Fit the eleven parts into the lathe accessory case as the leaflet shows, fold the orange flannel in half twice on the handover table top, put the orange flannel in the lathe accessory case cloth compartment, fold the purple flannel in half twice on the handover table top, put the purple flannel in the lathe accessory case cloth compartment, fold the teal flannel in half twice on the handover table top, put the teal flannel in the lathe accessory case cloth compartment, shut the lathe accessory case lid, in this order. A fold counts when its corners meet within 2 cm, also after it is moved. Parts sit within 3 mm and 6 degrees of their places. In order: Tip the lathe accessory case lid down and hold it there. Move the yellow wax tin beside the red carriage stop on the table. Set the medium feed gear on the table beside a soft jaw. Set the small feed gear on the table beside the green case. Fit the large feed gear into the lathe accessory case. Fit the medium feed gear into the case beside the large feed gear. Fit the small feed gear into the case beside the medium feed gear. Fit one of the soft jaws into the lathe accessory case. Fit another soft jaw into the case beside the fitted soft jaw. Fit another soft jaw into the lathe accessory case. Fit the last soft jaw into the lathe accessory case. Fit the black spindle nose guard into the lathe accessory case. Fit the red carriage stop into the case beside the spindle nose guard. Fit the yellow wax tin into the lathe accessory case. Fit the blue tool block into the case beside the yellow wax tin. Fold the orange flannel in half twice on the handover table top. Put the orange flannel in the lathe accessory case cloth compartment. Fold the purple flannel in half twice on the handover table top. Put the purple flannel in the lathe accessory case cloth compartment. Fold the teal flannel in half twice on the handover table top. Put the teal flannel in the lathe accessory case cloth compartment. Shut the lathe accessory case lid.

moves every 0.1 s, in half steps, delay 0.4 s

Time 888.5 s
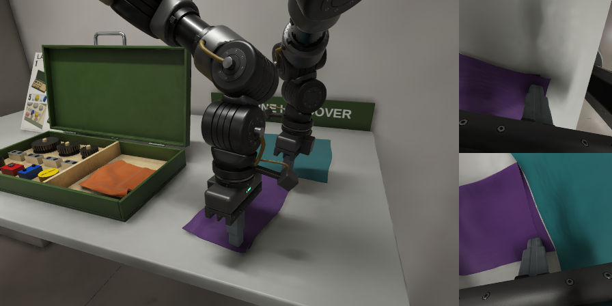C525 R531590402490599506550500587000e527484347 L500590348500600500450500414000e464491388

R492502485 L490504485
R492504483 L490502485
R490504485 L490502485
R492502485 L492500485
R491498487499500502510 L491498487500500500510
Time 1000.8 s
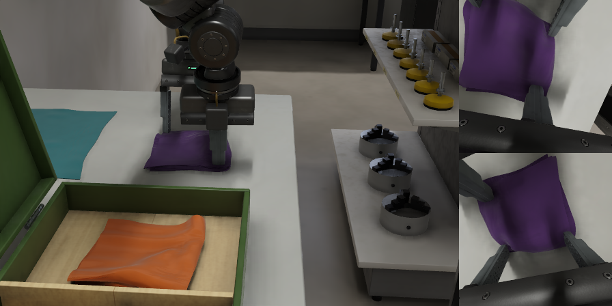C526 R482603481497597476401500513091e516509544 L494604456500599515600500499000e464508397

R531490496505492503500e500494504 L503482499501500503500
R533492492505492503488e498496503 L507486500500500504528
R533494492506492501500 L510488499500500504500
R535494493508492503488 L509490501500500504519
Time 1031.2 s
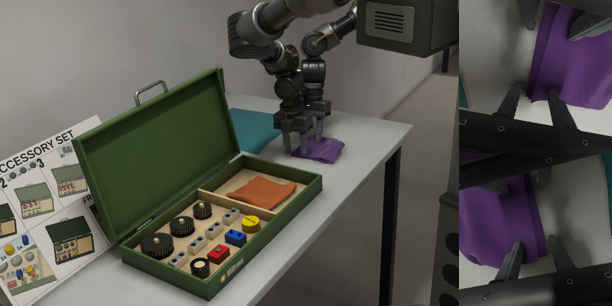C527 R547697645493598481418505557044e604597665 L533697626505600496582494443043e503592587

R506504496498500498492 L504508498500500500493
L504508496
R502506498498500498495 L502508498500500500497
R504504498 L504508498
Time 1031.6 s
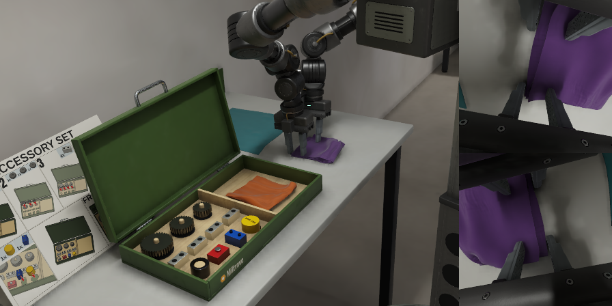C527 R547697645493598481418506557035e604597665 L534697626506600496582493443034e503592587

R504506498500500498495 L504508498498500498495
R506506498498500498500 L504508496
R504506498 L502508496498500498500
R504506498498502498500
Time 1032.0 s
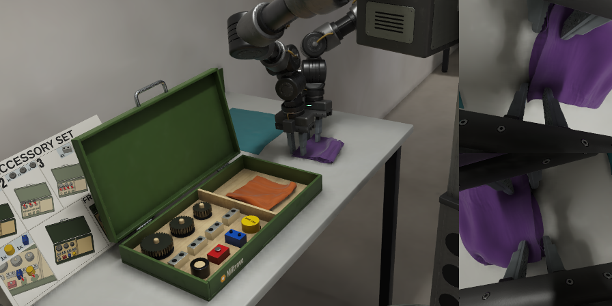C527 R548697644494598480418507557026e604597665 L535697625506600496582493443025e503592587

hold
R504506498500500498500
hold
R504506498500500498496 L502508496500500500497
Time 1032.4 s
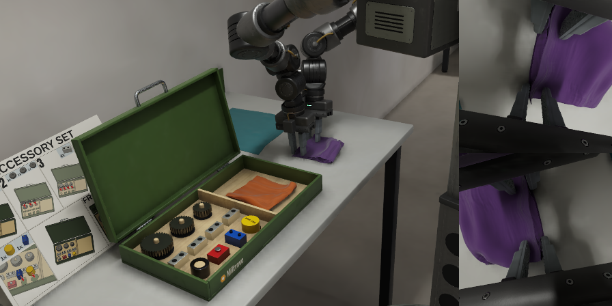C527 R549696644495598479418508557021e604597665 L535697625508600495581491443020e503592587

R504506498498500498500 L504508496498500498497
R506506496498500498490 L504508496496500496490
R508506496496500496500 L504508496496500496495
R508506496496500494497 L504508496498498496497
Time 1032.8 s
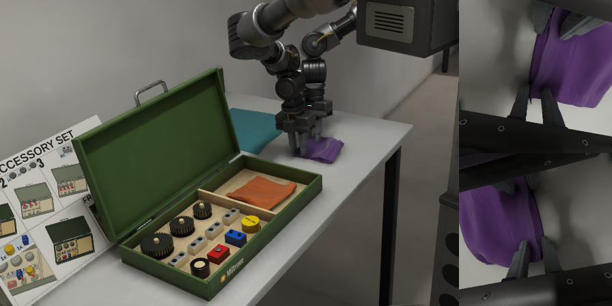C527 R549696644495598479418508557021e604598664 L535697625508600495581491443020e503592587

R506506498496500494500 L504508494496500494500
R506506498496500494497 L504508494496500494497
R506506496496500494500 L506508492494500494500
R504506498496500494500 L506508494494500494495
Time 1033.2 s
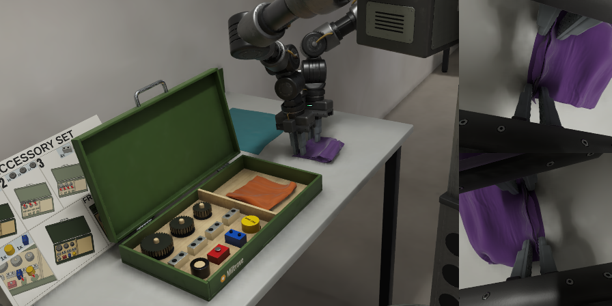C527 R549696643497597478419511557011e604598664 L536697625510599493581488443013e503592587

L504508494496500496495
L498508496498500498500
hold
hold
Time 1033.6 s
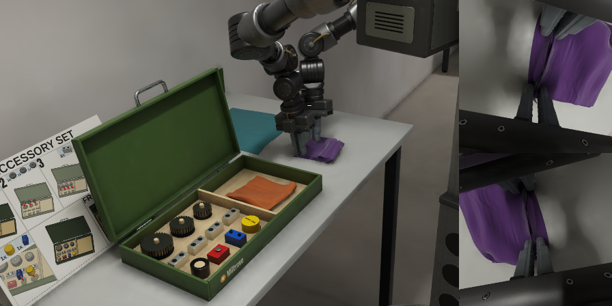C527 R550696643500597475419515557007e602597663 L537697624514599491581484443005e503592587

L498508496498500500490
hold
hold
hold
hold
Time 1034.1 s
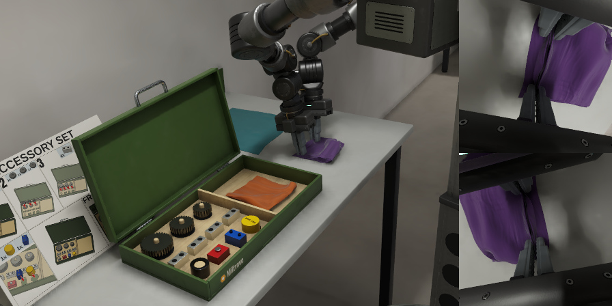C527 R550696643501597474419516557006e600597662 L537697624515598490580482443004e504593588

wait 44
L498502496
L498496496500500502510
L498496496504500506500
L500496498506500510520
L500498500508498512500
L502498502508498510500
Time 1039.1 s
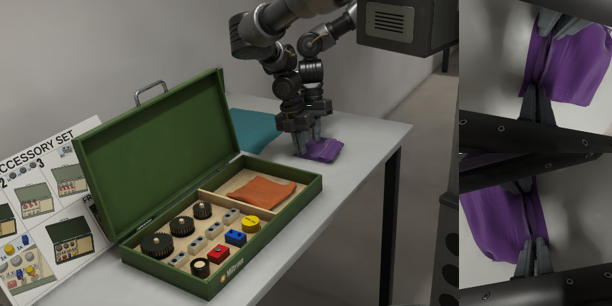C527 R550696643501597474419516557006e600597662 L537696624515598489580481443003e504592588

L502500502506500506500
hold
L498506500
L498510500498500500500
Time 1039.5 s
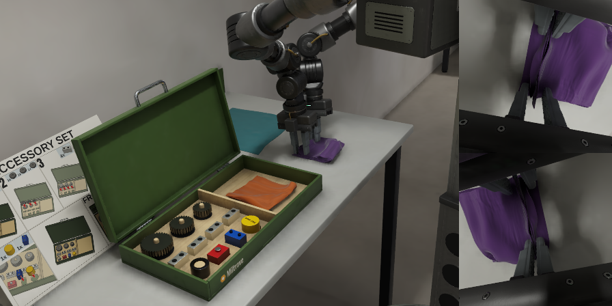C527 R550696643502597474419516557006e600597662 L537696624509599494582490443023e503592587

L500512500
L502510500
L500508500
L500508500500500500500
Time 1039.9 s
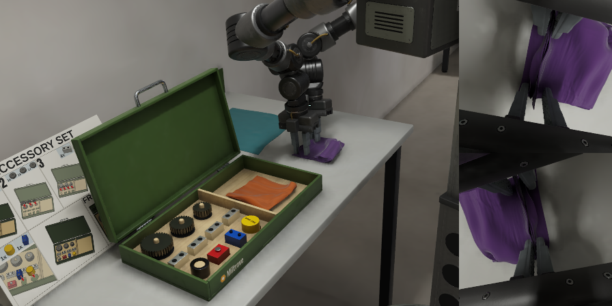C527 R550696643502597474419516557006e600597662 L537696624507600496582492443023e502592586

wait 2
L502508500500500498495
L504508498498500498490
L506508498498500496490
L504508496496500496497
L504508496496500494500
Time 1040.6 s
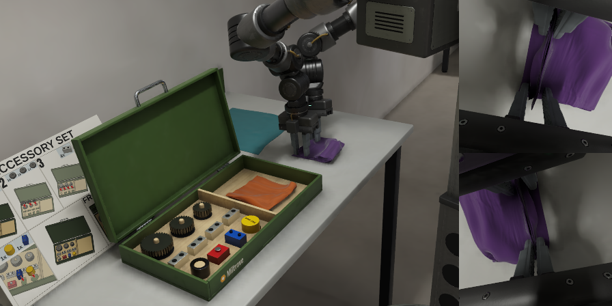C527 R550696643502597474419516557006e600597662 L537697624507600495582492443024e503593587

L506508496496500494500
hold
L504508496
hold
